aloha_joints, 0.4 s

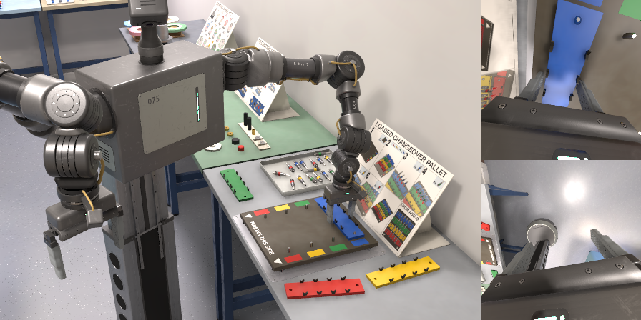R joints -26 135 29 107 -72 36 134, 452 -446 462, 0 0 -100, 0 -100 0, 110. L joints 78 67 -124 107 -47 -16 -80, 351 475 40, 0 0 -100, -41 -91 0, 64. Torso joints 930. Base. Camera 1224 -798 1107, -63 60 -49, 69 72 -1
[1.365, 1.175, -2.172, 1.859, -0.821, -0.281, -1.398, 0.59, -0.452, 2.350, 0.509, 1.863, -1.259, 0.625, 2.340, 1.00, 0.930, 0.000, 0.000, 0.000]

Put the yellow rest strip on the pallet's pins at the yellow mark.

[1.428, 1.202, -2.148, 1.907, -0.907, -0.266, -1.334, 0.59, -0.451, 2.349, 0.508, 1.863, -1.260, 0.625, 2.339, 1.00, 0.930, 0.000, 0.000, 0.000]
